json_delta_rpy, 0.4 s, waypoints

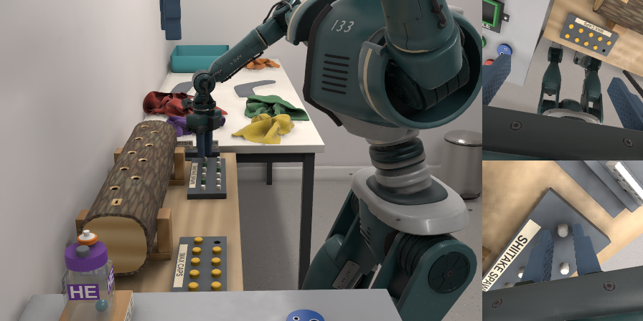R 290 -563 44, 1 0 -100, -71 -71 0, 23. L 417 152 484, 0 0 -100, 0 -100 0, 110. Base. Camera 465 975 571, -17 -93 -34, -98 18 0

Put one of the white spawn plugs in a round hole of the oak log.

{"right": {"position": {"x": 0.0, "y": 0.1, "z": -13.0}, "grip": 0.06}, "left": {"position": {"x": -0.1, "y": 0.1, "z": 0.0}}}
